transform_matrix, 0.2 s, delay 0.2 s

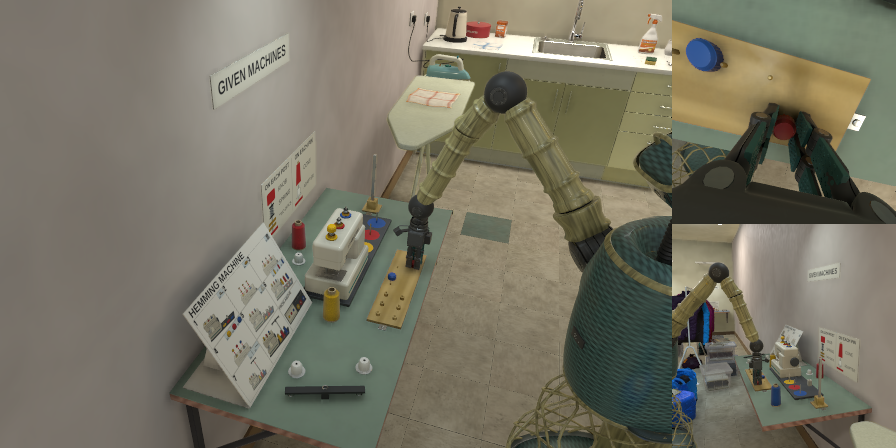R 501 -580 773, 1 0 -100, -43 -90 0, 25. Base. Camera 921 980 1933, -7 -84 -54, -100 7 2
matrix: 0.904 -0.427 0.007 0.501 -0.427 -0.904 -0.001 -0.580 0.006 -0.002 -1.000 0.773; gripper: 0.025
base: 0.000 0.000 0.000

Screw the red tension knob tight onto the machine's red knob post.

matrix: 0.922 -0.387 0.006 0.503 -0.387 -0.922 0.002 -0.580 0.005 -0.004 -1.000 0.792; gripper: 0.000
